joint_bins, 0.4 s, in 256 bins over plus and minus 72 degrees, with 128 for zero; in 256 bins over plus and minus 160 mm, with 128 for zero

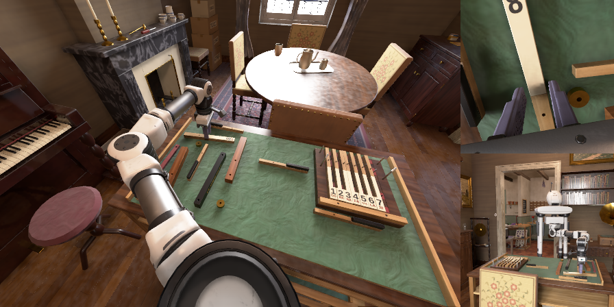R joints -44 91 91 70 88 90 75, 861 96 49, 0 0 -100, -98 19 0, 31. Torso joints 622. Base. Head -1 47. Camera 249 -1 572, 68 -1 -74, -2 -100 0

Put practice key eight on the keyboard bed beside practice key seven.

128 127 129 128 129 127 128 71 128 128 128 128 128 128
